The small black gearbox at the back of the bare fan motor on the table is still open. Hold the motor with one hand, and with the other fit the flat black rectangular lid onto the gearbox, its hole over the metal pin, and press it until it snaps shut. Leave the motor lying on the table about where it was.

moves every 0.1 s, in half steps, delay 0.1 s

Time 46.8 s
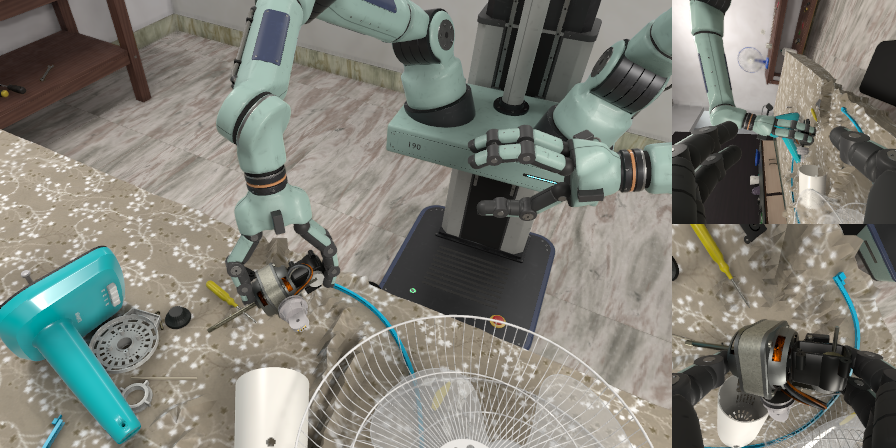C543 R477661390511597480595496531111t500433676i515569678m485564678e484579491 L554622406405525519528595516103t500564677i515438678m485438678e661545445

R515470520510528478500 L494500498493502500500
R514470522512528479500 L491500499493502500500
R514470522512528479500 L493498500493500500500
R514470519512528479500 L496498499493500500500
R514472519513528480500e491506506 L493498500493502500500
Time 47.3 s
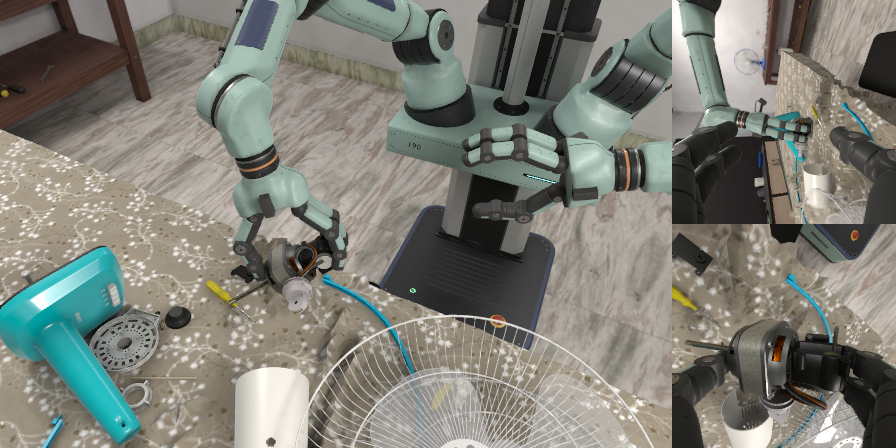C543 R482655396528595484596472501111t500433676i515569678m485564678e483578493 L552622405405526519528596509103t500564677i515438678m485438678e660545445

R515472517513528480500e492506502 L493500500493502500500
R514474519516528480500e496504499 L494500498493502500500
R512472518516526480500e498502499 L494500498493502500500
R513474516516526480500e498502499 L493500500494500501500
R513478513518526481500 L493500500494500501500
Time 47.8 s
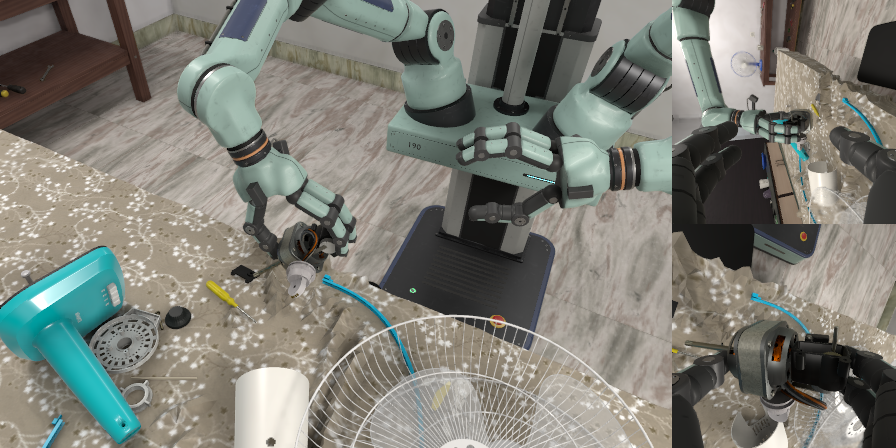C543 R486649401542590488586457473111t500433676i515569678m485563678e481579494 L550622405406528519528596502103t500564677i515438678m485438678e659546444

R514478515518526481500 L494498501493502500500
R514476515518524481500 L494500501493502500500
R510476514519524479500 L493500500493502500500
R511478512519524479500 L493500500493502500500
R512482511520524477500 L493500500493502500500
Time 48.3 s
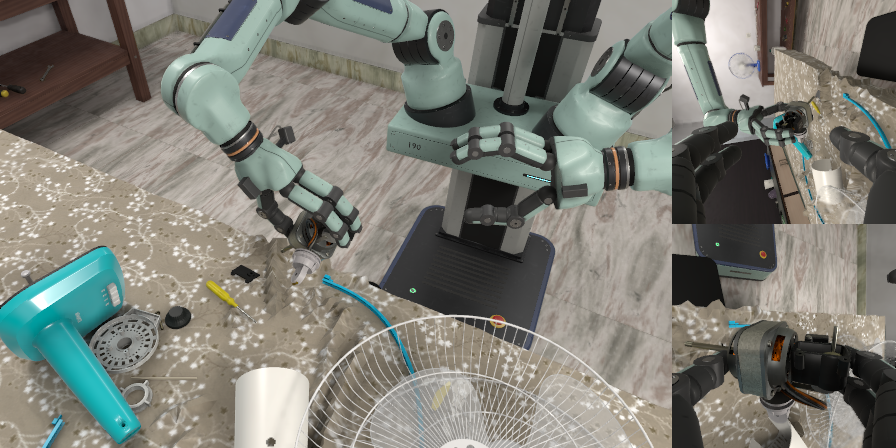C543 R490645404555583491568449447111t500432676i515569678m485563678e480581494 L548622405406528519528596496103t500564677i515438678m485438678e658546444

R512482511520524477500 L492500502494500501500
R509482511522522479500 L490500500497500501500
R509482511521522476500 L489502502497500501500
R510484510521522476500 L489502502
R510484507521520476500 L489502505
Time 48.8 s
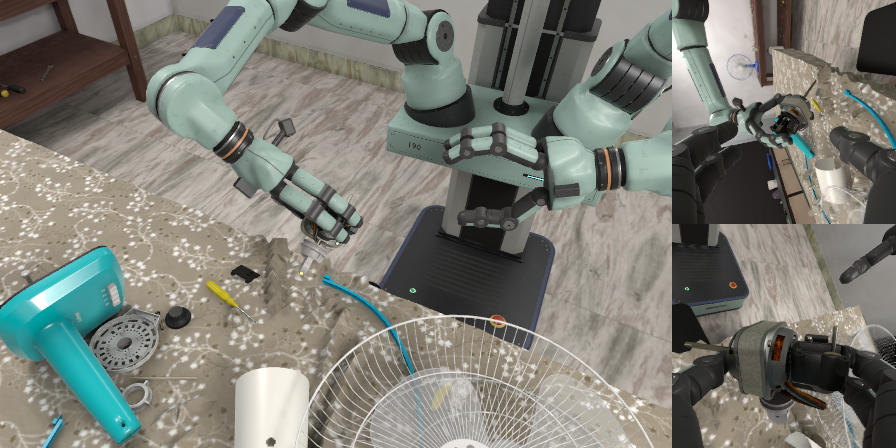C543 R493641406569571492543449425111t500432676i515569678m485563678e478584494 L545623405406529518528596492103t500564677i515438678m485438678e657546443

R510484507520520475500 L491502503
R510486507520520475500 L489502502
R510488507520520475500 L488502504
R510488507519520472500 L488502504
R508488506517520471500 L491504503
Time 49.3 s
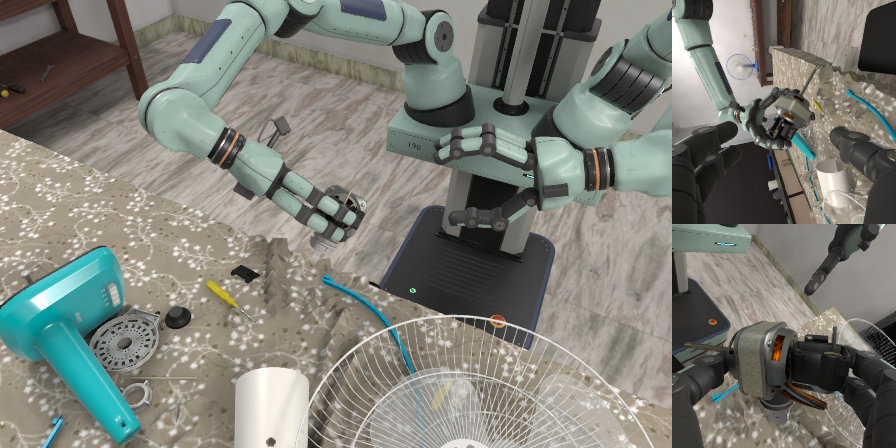C543 R496639407582556489517457411111t500432676i515569678m485563678e475588495 L542624405406529518528596492103t500564677i515438678m485438678e655547442

R509488504517518471500 L488504504
R508490503516518472500 L488504504
R508492503515520471500 L489502502
R508492503516520470500 L488502504
R508492503514520468500 L488502504
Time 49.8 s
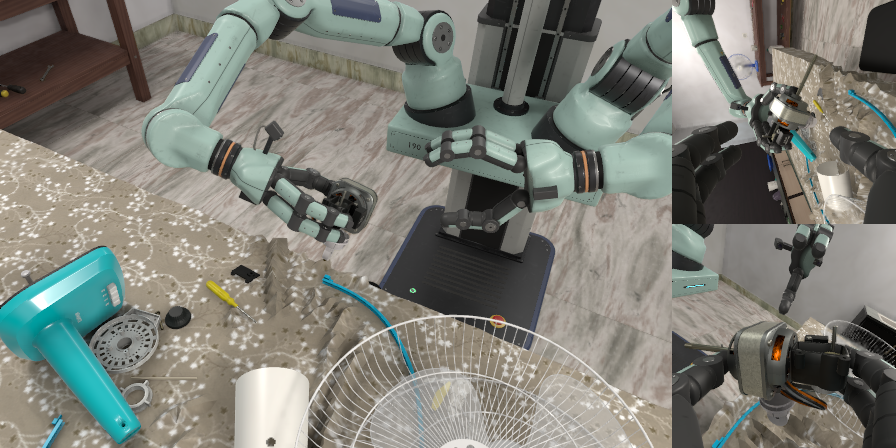C543 R498637408591536480492470405111t500432676i515569678m485563678e471590500 L539625406406529518528596492103t500564677i515438678m485438678e654548441

R509494501513520470500 L489504505
R507494500511520469500 L489504505
R508492498510520468500 L488502504
R508494498510520468500 L489502502
R508496498510520468500 L489502502
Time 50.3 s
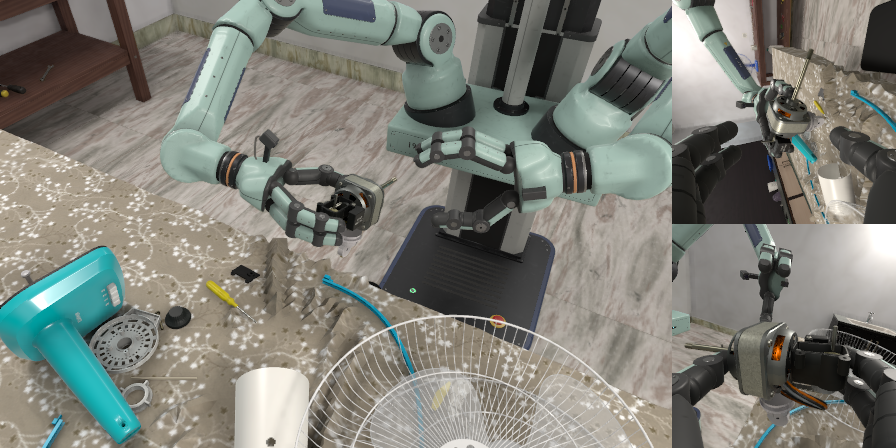C543 R500636407593515468470484406111t500432676i515569678m485563678e466592506 L536626407406529518528596492103t500564677i515438678m485438678e652548440

R508496498507520471500 L489502505
R508496498507518476500 L491502503
R506494499506514480500 L493502503
R504494501503510485500 L496500502
R503496499502506489500
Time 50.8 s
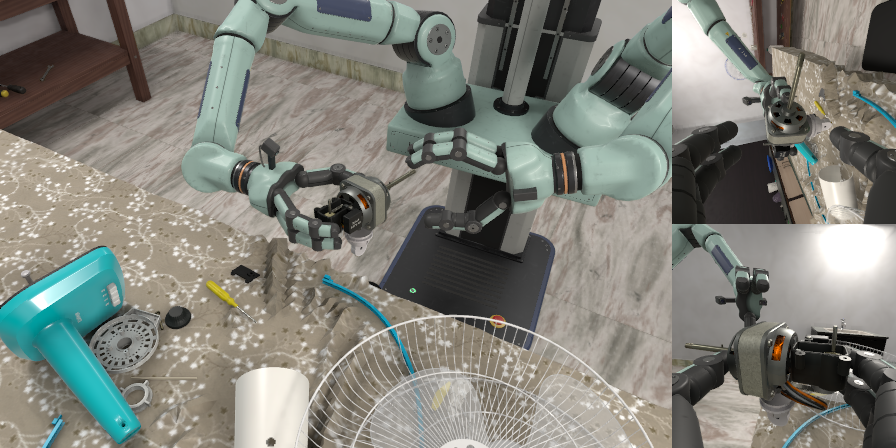C543 R502636406588496453453500412111t500433676i515569678m485563678e463593512 L533626407406529518528596492103t500564677i515438678m485438678e650549439

L499500502
hold
R502494501501500498500
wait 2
R502494501499500497500
L500500500
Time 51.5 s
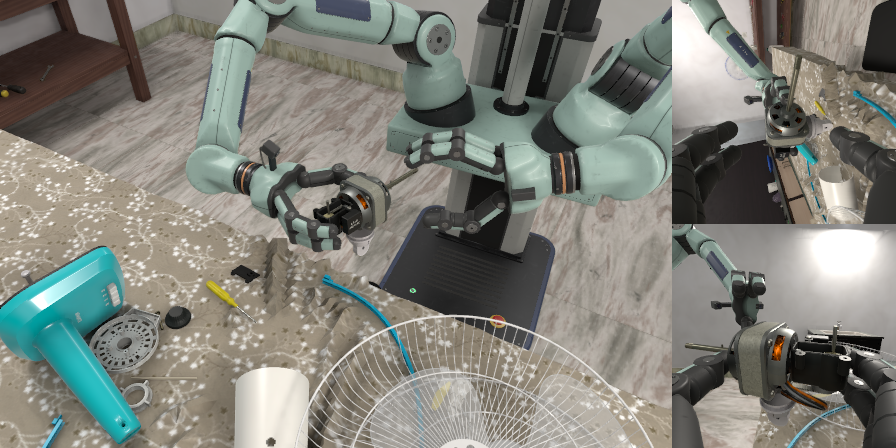C543 R502636406587494451451502413111t500433676i515569678m485563678e462593513 L533627407406529518528596492103t500564677i515438678m485438678e650549439

L492506502501500503500
L482514505501500506500
L470520509503500507500
R500496500 L461520512504498508500e468522476
L455518513503498507500e465518481
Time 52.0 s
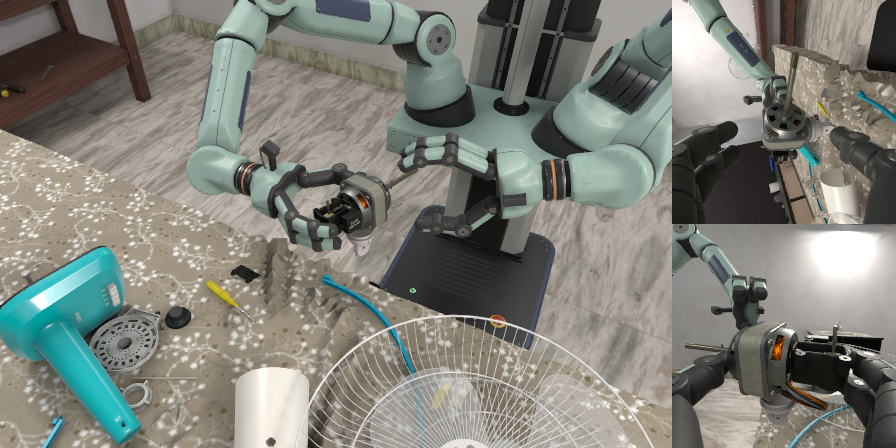C543 R502636406587493451451502413111t500433676i515569678m485563678e462593513 L529629408405526518525597493103t500564677i515438678m485438678e647552436

L456514511
L457508510
L458508508
L466508508
L477506506
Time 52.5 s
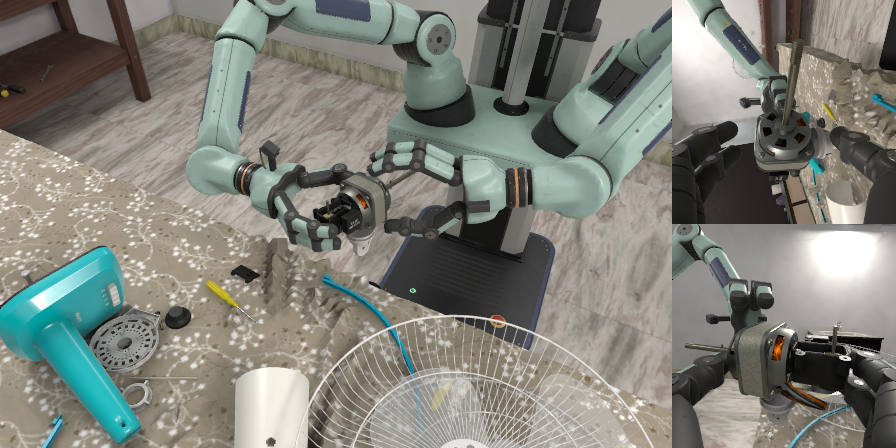C543 R502636406587493451451502413111t500433676i515569678m485563678e462593513 L517633410404523518522597494103t500564677i515438678m485438678e639556432

L489500502
hold
hold
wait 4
L503498502
hold
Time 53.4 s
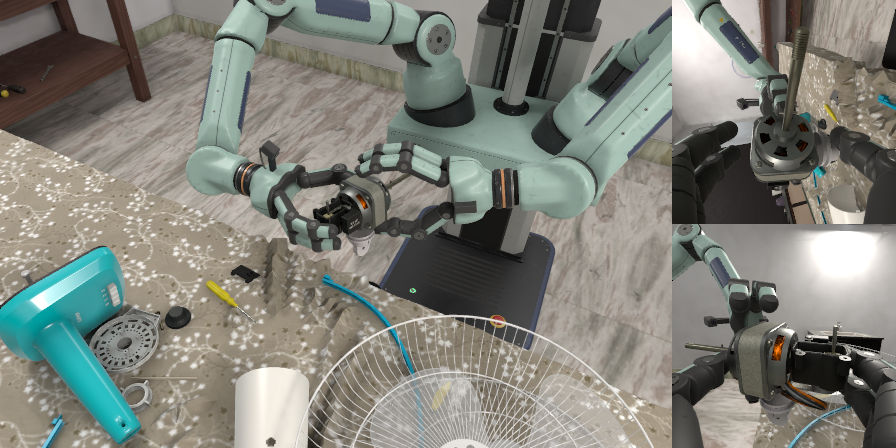C543 R502636406587493451451502413111t500433676i515569678m485563678e462594513 L514634411404523518522597494103t500564677i515438678m485438678e637557432

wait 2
Lt500496500i500501500m500501500
Lt500493500i500504500m500504500
hold
Lt500497500i500504500m500504500
Li500504500m500504500
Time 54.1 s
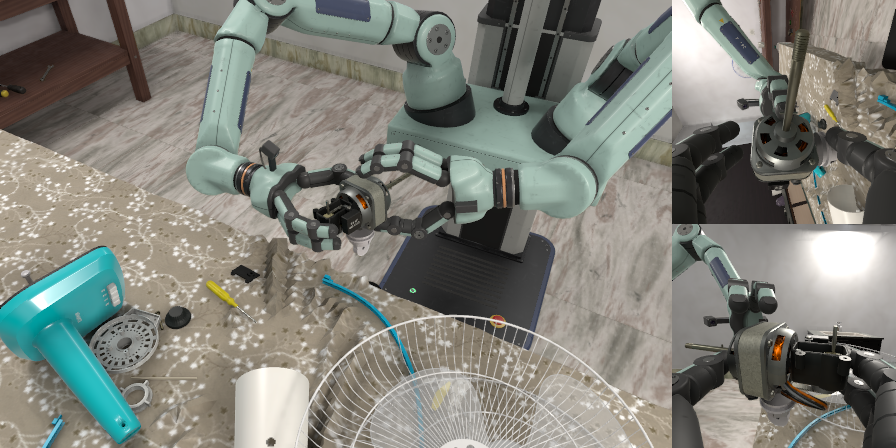C543 R502636406587493451451502413111t500433676i515569678m485563678e462593513 L514633411404523518522597494096t500559677i515440678m485440678e637557432

Li500504500m500504500
Lt500498500i500505500m500505500
Lt500497500i500505500m500505500
Lt500497500i500505500m500505500
Lt500495500i500505500m500505500
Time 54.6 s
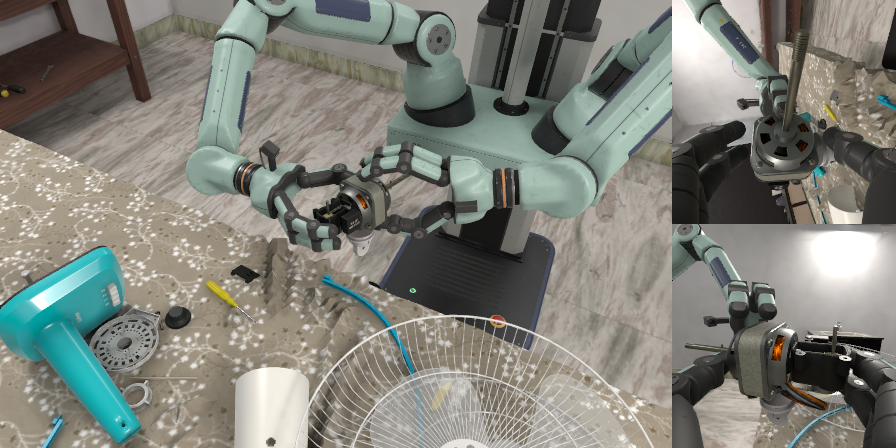C543 R502636406587493451451502413111t500433676i515569678m485563678e462593513 L514633411404523518522597494087t500556676i515447678m485447678e637557432

Lt500495500i500505500m500505500
Lt500495500i500505500m500505500
Lt500495500i500505500m500505500
Lt500495500i500505500m500500499
Lt500495500i500505500m500499500
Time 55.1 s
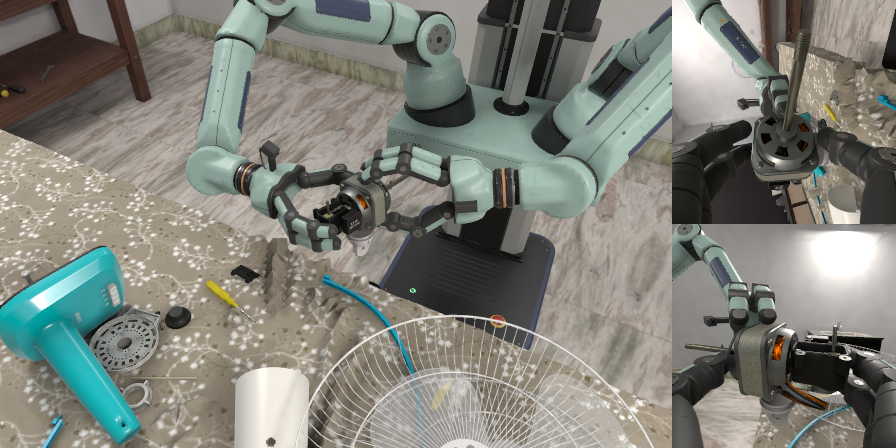C543 R502636406587493451451502413111t500433676i515569678m485563678e462594513 L514633411404523518522597494072t500549676i515455678m485453678e637557432

Lt500495500i500505500m500499500
Lt500495500i500505500
Lt500495500i500505500
Lt500501500i500506500
Lt500490498i500508498m500509499
Lt500477495i500517496m500518498
Lt500467490i500523493m500524495
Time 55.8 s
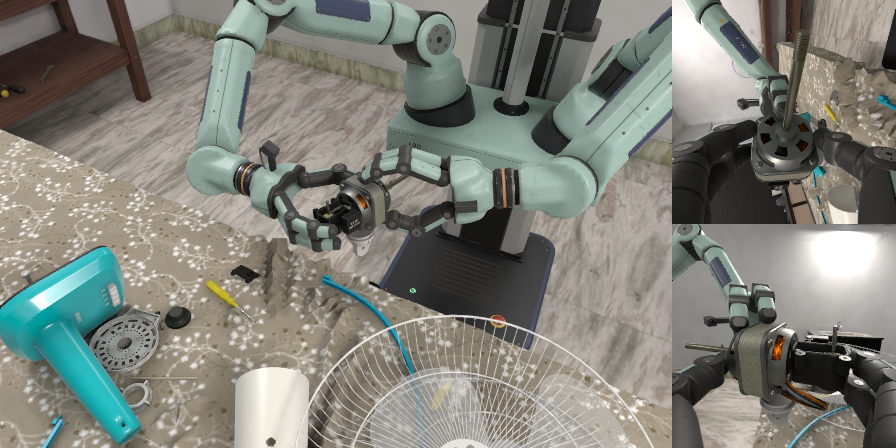C543 R502636406587493451451502413111t500433676i515569678m485563678e462594513 L514633411404523518522597494063t500543676i515462678m485453678e637557432

Lm500523496
Lt500468490i500525493m500525495
Li500526493
Lt500469491
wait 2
R502498501t500530500i500476502m500481501
Rt500509503i500486503m500494503
Rt500491504i500498504m500505504
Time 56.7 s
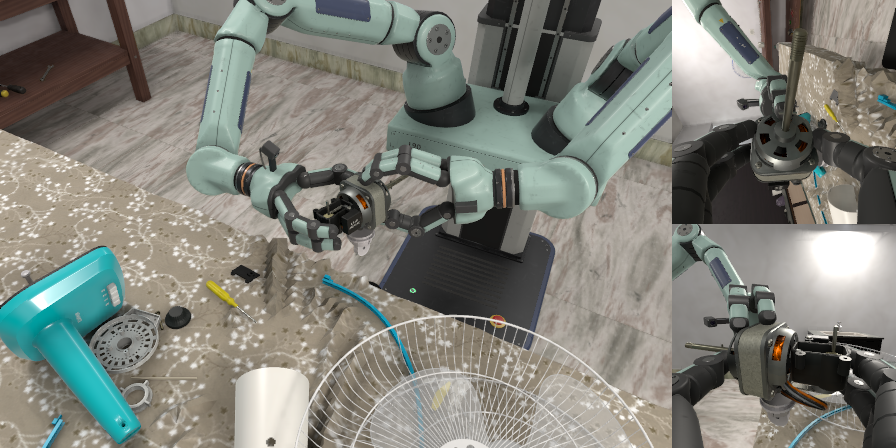C543 R502636406587493451451502413111t500433676i515570678m485564678e462593513 L514634411404523518522597494061t500541676i515462678m485454678e637557432

Rt500480501i500515501m500521501
Rt500479499i500520498m500526498
R500498500499502502500t500488498 L499496502
Rt500495499
Rt500496498 Li500523494m500522496
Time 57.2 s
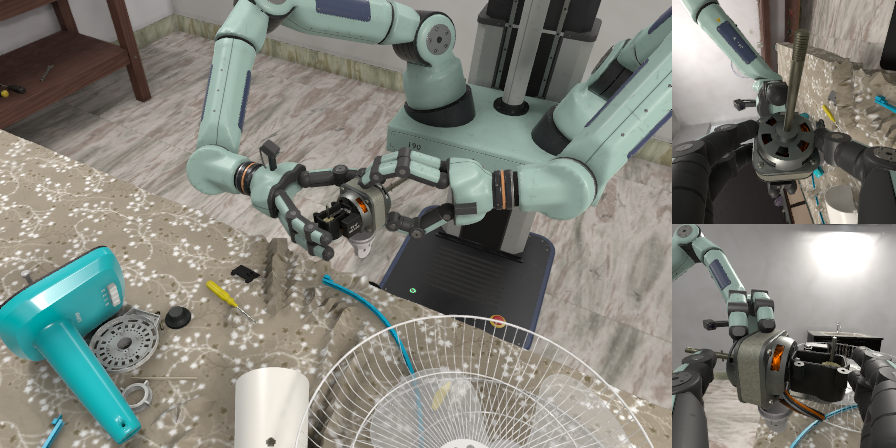C543 R502635406587492451451502413152t500411678i515589678m485589679e462593513 L514635411405524518523597495061t500543676i515463678m485456678e636557431

R502502501t500497499i500501500
R499502502t500503500i500496500m500497500
R494502506t500508500i500492500m500493500
R483502510t500510500i500490500m500491500
R474500516t500510500i500490500m500490500
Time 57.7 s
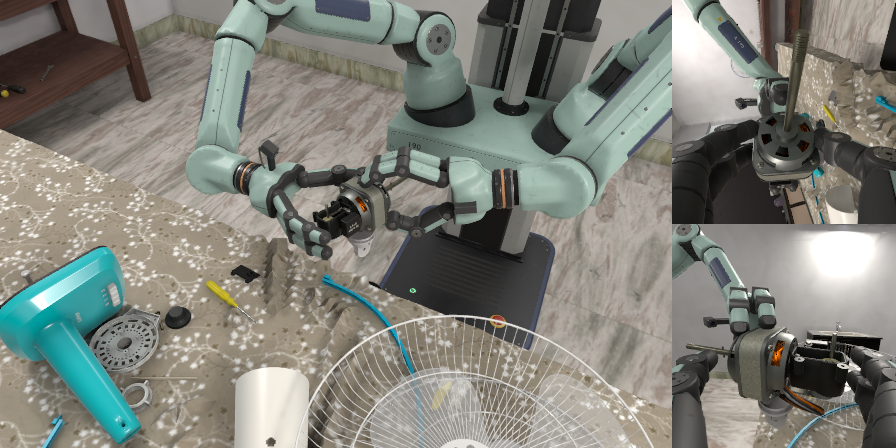C543 R502636406587493450450502413151t500412677i515585678m485586679e462593513 L514634411405524518523597495061t500543676i515463678m485456678e636557432

R464502521t500509500i500490500m500490500
R455504527t500507500i500490500m500490500
R451504530502500501500t500506499i500490499m500490499
R451504530502500504500t500506500i500489500m500490500
R455504527503500509500t500507500i500489500m500490500
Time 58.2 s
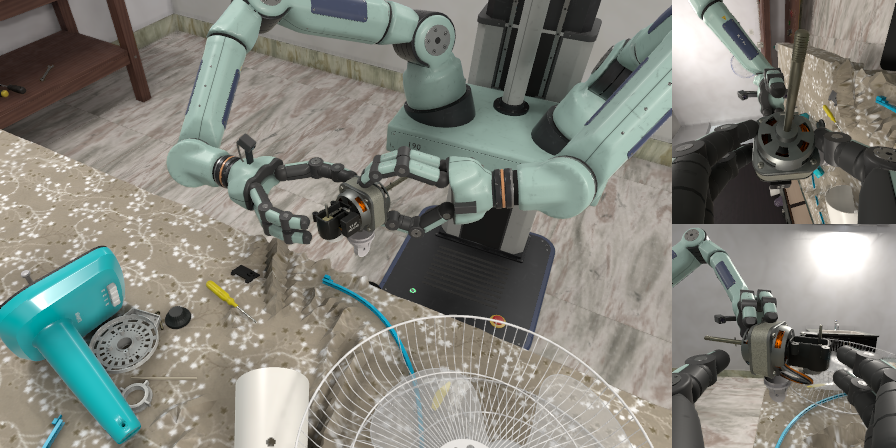C543 R490637413586494450450503413118t500427677i515567678m485568678e460595517 L514634411405524518523597495061t500543676i515463678m485456678e636557432

R458506527507500514500t500507500i500489500m500489500
R462504525511500519500t500508500i500489500m500489500
R467504521513500523500t500508500i500489500m500489500
R472506517514500526500t500509500i500488497m500489499
R473510515515500527500t500509500i500488492m500489494
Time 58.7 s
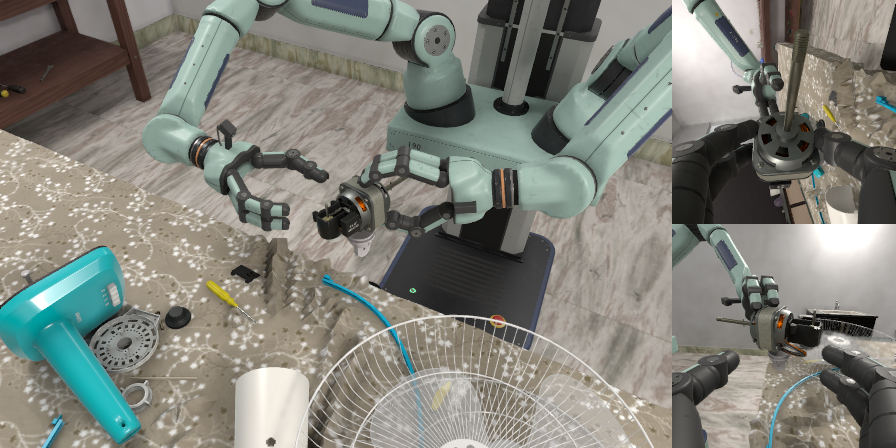C543 R480639419586512450450502414090t500439677i515551678m485552678e460590521 L514634411405524518523597495061t500543676i515463678m485456678e636557432

R474510514517500528500t500509500i500489487m500489489
R475512512516502530500t500509500i500490486m500489485
R474514509516502530500t500509495i500491490m500490488
R478516507516502530500t500510490i500497495m500491493
R479520503516500530500t500510486i500497498m500497497
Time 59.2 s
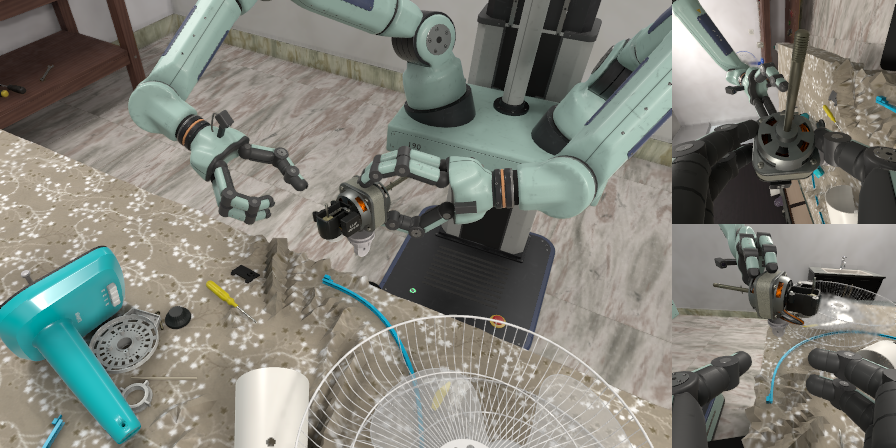C543 R473643422579540453448501415057t500453674i515533661m485533662e465581521 L514634411405524518523597495061t500543676i515463678m485456678e636557432

R479522503516500530500t500510486i500497499m500497499
R477522501517502528500t500510491i500497500
R478522500516502530500t500505501m500498500
R481522499516502530500t500504504i500494498m500493498
R481524499516502530500t500496500i500499500m500499500
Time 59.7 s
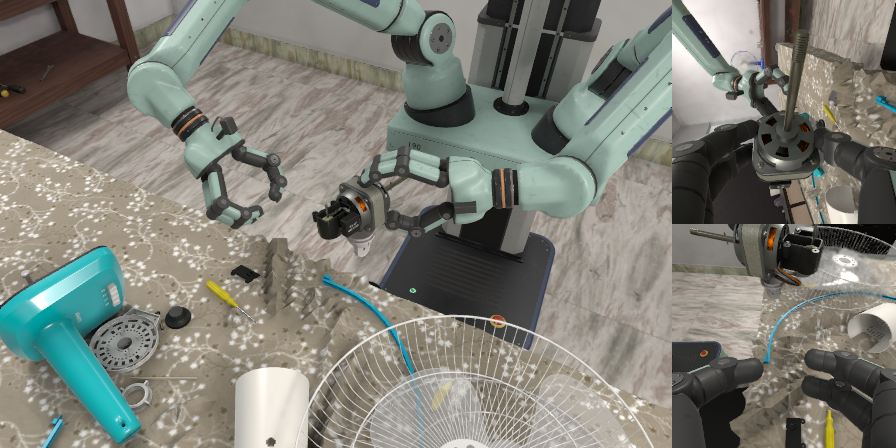C543 R466650422564565460447499415039t500467661i515529660m485529660e470574518 L514634411405524518523597495061t500543676i515463678m485456678e636557432

R480524501516502530500t500500497
R480522501516500530500t500504496i500501501m500501501
R480522501516500530500t500503498i500501500m500502500
R480524501516502530500i500501500m500501500
R480524501518502531500
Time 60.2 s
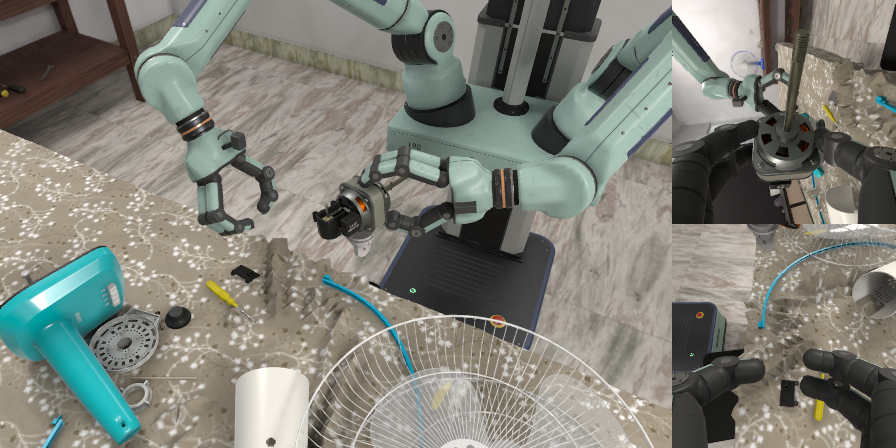C543 R460657423544584470447498415036t500470658i515528660m485528660e477569513 L514634411405524518523597495061t500543676i515463678m485456678e636557432

R481524499519502530500
R481524499517502528500
R481526499516500530500
R481526499516500530500
R484526499516502530500
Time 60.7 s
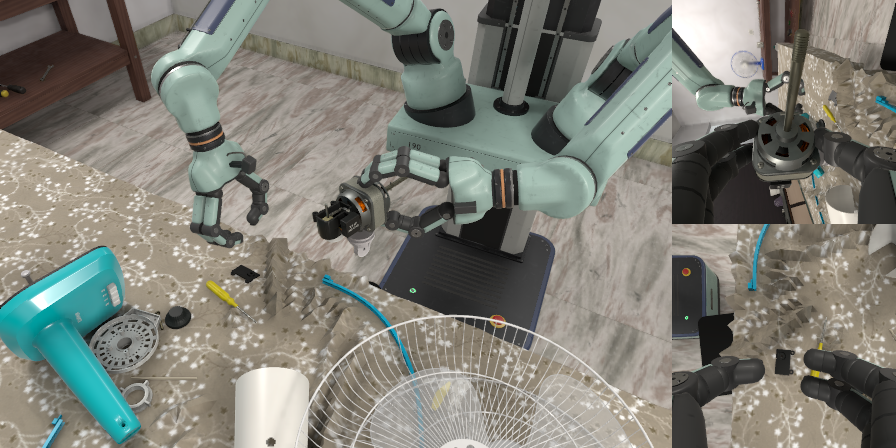C543 R454664423520596483446496416037t500469658i515529660m485529660e484566506 L514634411405524518523597495061t500543676i515463678m485456678e636557432

R484528499515502527500
R487530498513500523500
R491536499509500518500
R498542499507500514500
R504542498503500509500
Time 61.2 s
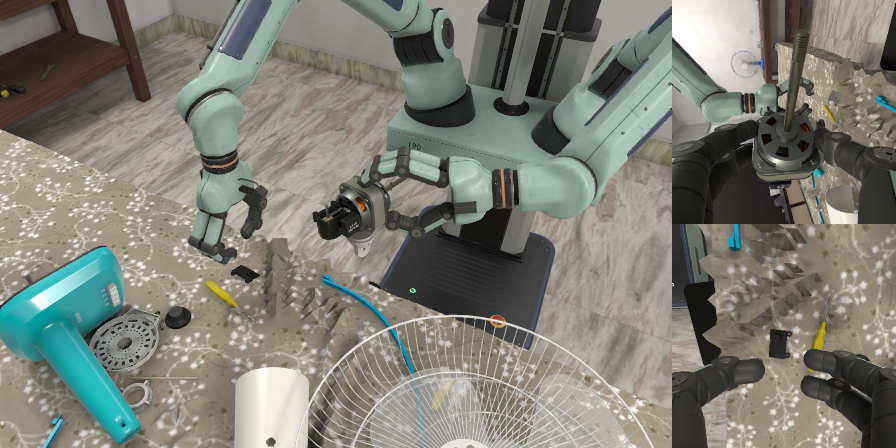C543 R450673422500600494446495416037t500469658i515529660m485529660e490566498 L514634411405524518523597495061t500543676i515463678m485456678e636557432

R505538496
R505528496
R506520499
R504512501
hold
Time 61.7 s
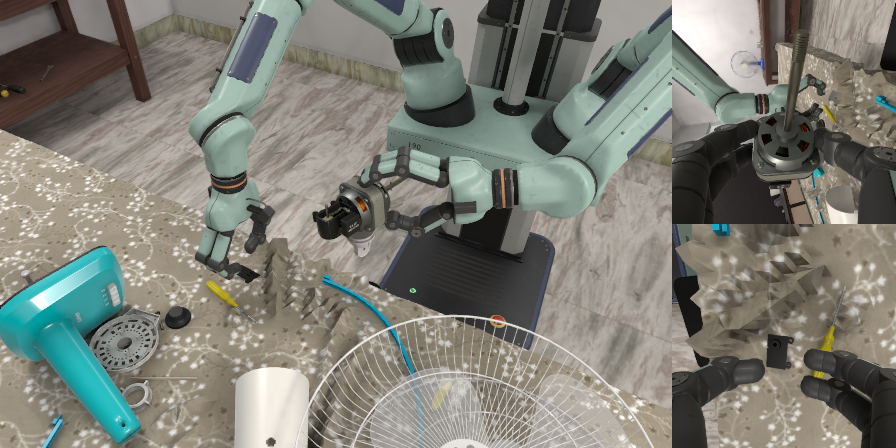C543 R451681422497600495447494416037t500469658i515529660m485529660e490569494 L514634411405524518523597495061t500543676i515463678m485456678e636557432

hold
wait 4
R502496501
hold
hold
hold
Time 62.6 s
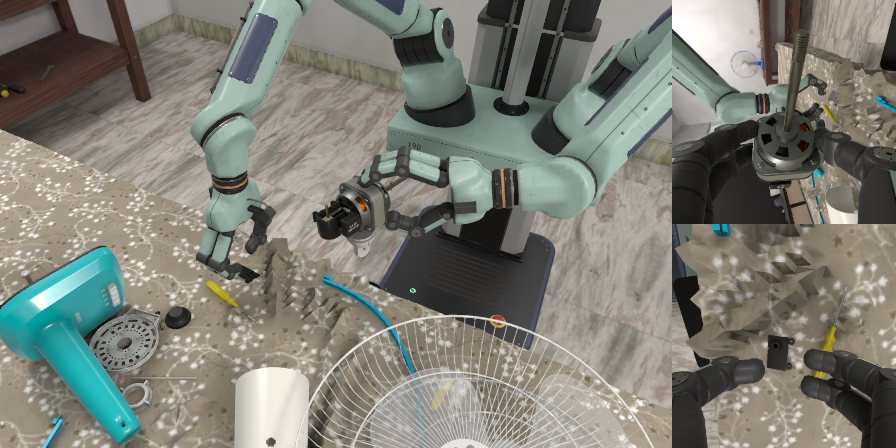C543 R451681422497600495447494416037t500469658i515529660m485529660e490569494 L514634411405524518523597495061t500543676i515463678m485456678e636557432

R500508500498500503500
R500518500495502504500
R500530500491502506500
R499538502490502508500
R501534503491500506500
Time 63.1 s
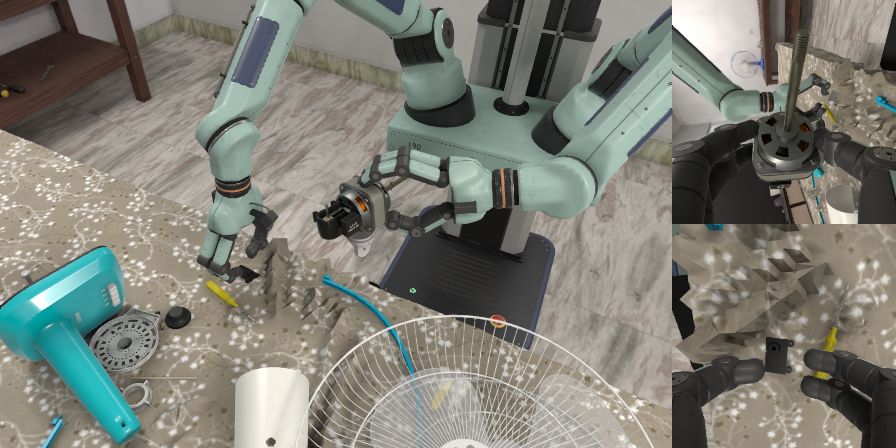C543 R451685421495600492446490416037t500469658i515529660m485529660e490569494 L514634411405524518523597495061t500543676i515463678m485456678e636557432

R502526501495500504500
R500518500
R500516500
R499510502
hold
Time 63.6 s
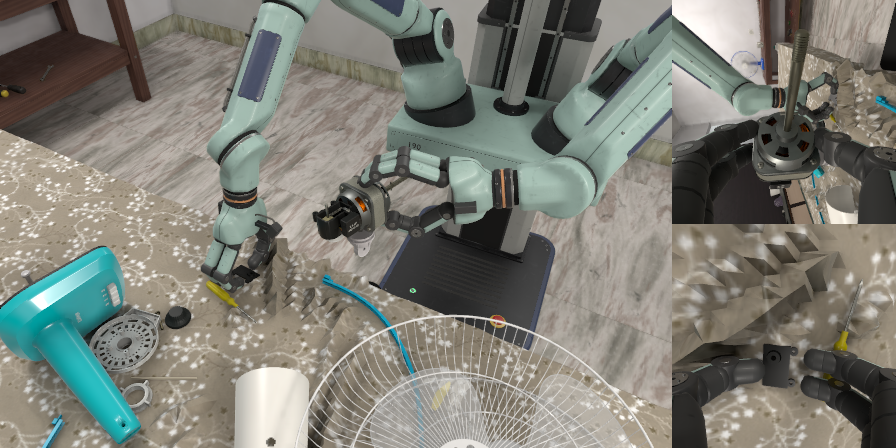C543 R451692421492599488446485417037t500469658i515529660m485529660e490570493 L514634411405524518523597495061t500543676i515463678m485456678e636557432

R501502503t500500501
hold
R500502500
hold
Rt500499502
hold
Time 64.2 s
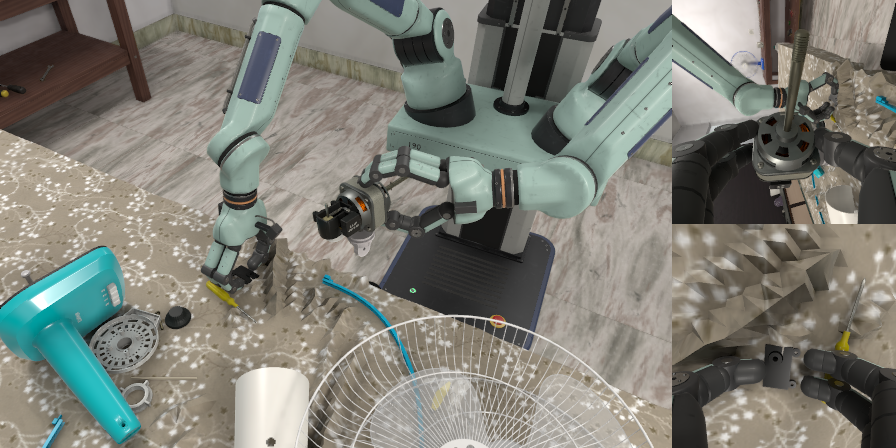C543 R451693421492599488446485417036t500470658i515529660m485529660e490571493 L514634411405524518523597495061t500543676i515463678m485456678e636557432

R501502503501500498500t500498502
R500504500504500498500t500498502
R500506500505500496500
R502506501505500496500
R501506503504500498500t500497502
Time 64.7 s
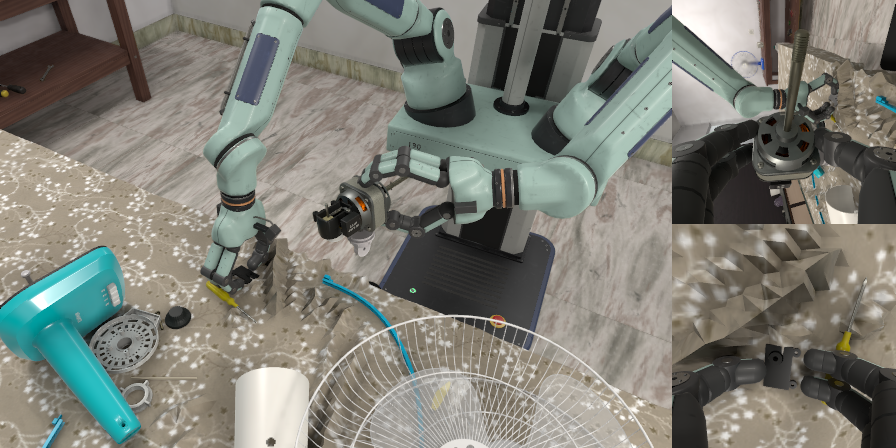C543 R451693421494599491446489417036t500471658i515529660m485529660e489572492 L514634411405524518523597495061t500543676i515463678m485456678e636557432

hold
hold
R500504500
hold
Rt500496503
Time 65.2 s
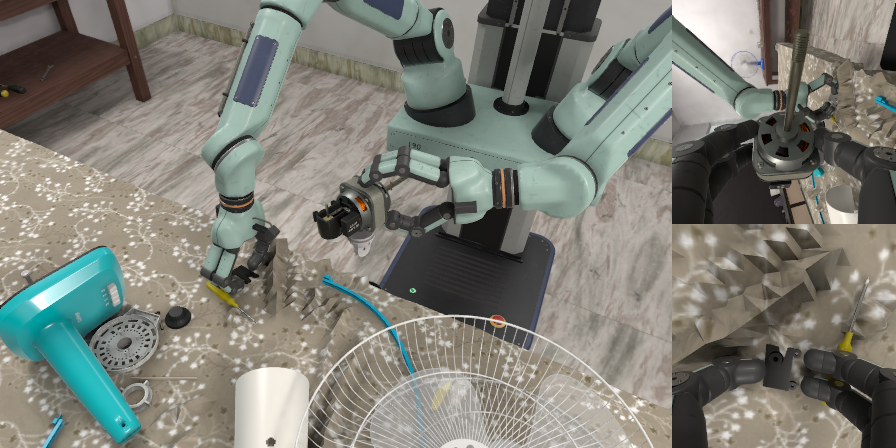C543 R451693421494600492446490417036t500470658i515529660m485529660e489573492 L514634411405524518523597495061t500543676i515463678m485456678e636557432

hold
hold
hold
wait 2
R502504504t500498502
Rt500503500i500496500m500496500
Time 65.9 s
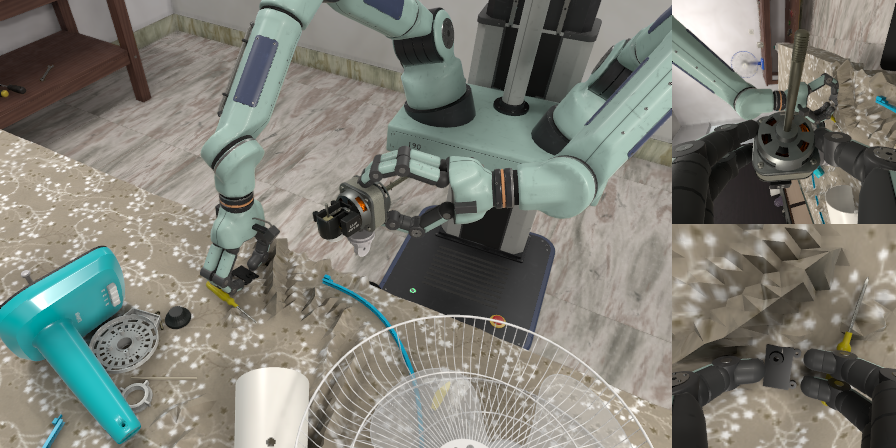C543 R451693421494600492446490417036t500470659i515529660m485529660e489573491 L514634411405524518523597495061t500543676i515463678m485456678e636557432

R502504504t500504500m500495500
R501504503500500500500t500504500i500495500
Rt500498501i500500501m500495500
Rt500500499i500498499m500498499
Rt500506497i500493497m500493497
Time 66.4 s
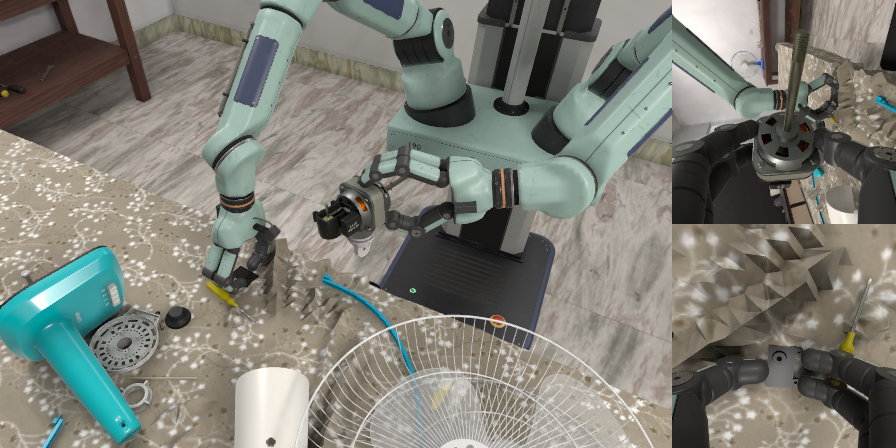C543 R451693422494600492446490417030t500473658i515526660m485525660e489573492 L514634411405524518523597495061t500543676i515463678m485456678e636557432

Rt500513495i500488495m500489495
Rt500514494i500487494m500487494
Rt500514494
Rt500515494i500486494
hold
hold
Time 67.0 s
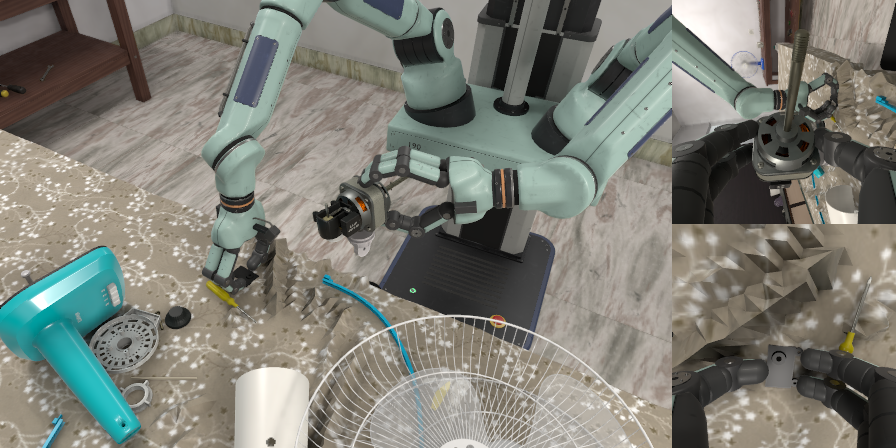C543 R451693422494600492446490417029t500473658i515526660m485524660e489573492 L514634411405524518523597495061t500543676i515463678m485456678e636557432

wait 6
R502500501
R502496501
R502492501
R502486501
R502480501
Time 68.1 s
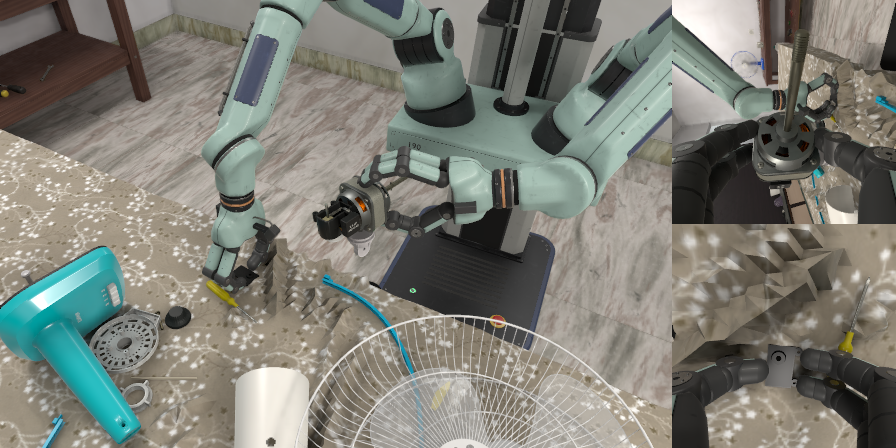C543 R451692422494600492446490417029t500473659i515525660m485524660e489572492 L514634411405524518523597495061t500543676i515463678m485456678e636557432

R500476500t500516492i500486494m500486494
R500478500
R500484500
R502490501
hold
